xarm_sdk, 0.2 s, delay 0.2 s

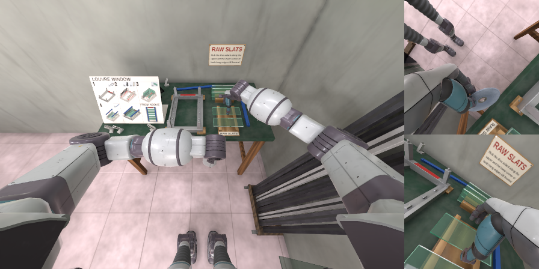R 830 -175 65, 0 0 -100, 100 1 0, 88, tips 22 4 153, 34 112 155, 9 112 155. L 479 -59 78, 78 -25 -58, 55 -18 82, 0, tips 22 -48 152, 33 -67 154, 9 -67 154. Base. Head 0 54. Camera 118 0 726, 58 0 -81, 0 -100 0
right.set_servo_cartesian([829.6, -175.1, 65.3, 180.0, -0.1, 90.4])
right.set_gripper_position(631)
right.move_thumb(21.7, 3.6, 153.4)
right.move_index(33.9, 112.4, 154.8)
right.move_middle(9.5, 112.5, 154.8)
left.set_servo_cartesian([479.0, -58.5, 78.3, 125.2, -0.4, 72.2])
left.set_gripper_position(0)
left.move_thumb(21.5, -48.4, 152.5)
left.move_index(33.1, -66.6, 154.4)
left.move_middle(8.9, -66.5, 154.1)
base.move(0.0, 0.0, 0.0)
head.move(0.1, 54.5)

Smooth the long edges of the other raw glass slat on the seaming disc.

right.set_servo_cartesian([828.3, -174.6, 36.3, 179.9, -0.1, 90.4])
right.set_gripper_position(557)
right.move_thumb(21.8, 8.8, 153.4)
right.move_index(33.8, 107.0, 154.8)
right.move_middle(9.4, 105.4, 154.8)
left.set_servo_cartesian([479.1, -58.3, 78.3, 125.2, -0.4, 72.2])
left.move_thumb(27.5, -67.8, 145.2)
left.move_index(31.1, -55.4, 150.0)
left.move_middle(8.1, -56.5, 148.8)
base.move(0.1, 0.1, 0.0)
